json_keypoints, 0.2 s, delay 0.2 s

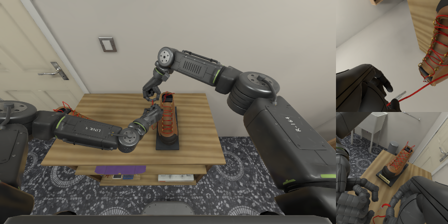R 532 70 313, -27 -13 -95, 12 98 -16, 0, tips 15 32 91, 16 43 92, 5 38 54, -8 35 48, -18 34 44. L 511 71 294, 97 18 -16, -18 98 0, 7, tips 14 -25 91, 15 -53 92, 5 -36 62, -8 -33 56, -18 -33 50. Base. Head 0 50. Camera 132 1 718, 64 0 -77, 0 -100 0
{"right": {"points": [565.2, 85.0, 427.1, 531.0, 60.1, 314.3, 533.4, 79.7, 311.1], "thumb": [14.9, 32.1, 90.8], "index": [15.9, 43.4, 92.3], "middle": [5.2, 37.6, 53.9], "ring": [-8.4, 35.2, 47.9], "little": [-18.2, 34.5, 43.8]}, "left": {"points": [394.8, 49.8, 313.6, 508.9, 84.5, 294.3, 513.7, 58.1, 294.2], "thumb": [14.3, -25.4, 90.9], "index": [14.7, -53.2, 91.6], "middle": [5.0, -36.4, 62.1], "ring": [-8.1, -33.4, 55.7], "little": [-17.8, -32.9, 49.9]}, "base": [0.0, 0.0, 0.000], "head": [0.001, 0.874]}

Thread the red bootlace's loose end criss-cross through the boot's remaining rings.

{"right": {"points": [565.2, 85.0, 427.1, 531.1, 60.0, 314.3, 533.5, 79.8, 311.0], "thumb": [15.1, 37.1, 88.6], "index": [16.6, 37.7, 89.0], "middle": [5.2, 37.6, 53.8], "ring": [-8.6, 35.3, 47.7], "little": [-17.6, 34.2, 44.5]}, "left": {"points": [409.2, 50.9, 315.4, 523.5, 85.8, 298.6, 528.3, 59.8, 298.1], "thumb": [14.3, -25.5, 90.9], "index": [14.7, -52.5, 92.3], "middle": [5.0, -36.4, 62.3], "ring": [-8.1, -33.3, 55.8], "little": [-17.7, -33.1, 50.4]}, "base": [0.0, -0.1, 0.000], "head": [-0.001, 0.873]}
